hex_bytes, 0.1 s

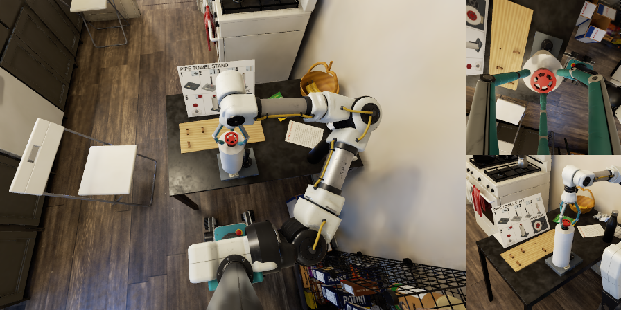R -8 722 361, 0 100 -1, -6 -1 -100, 65, tips 0 -39 199, 34 20 200, -34 19 200. Camera 1075, 0 93 37, 100 0 0

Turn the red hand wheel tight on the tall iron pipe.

8008008008017F55359FF800800800800800800800800800
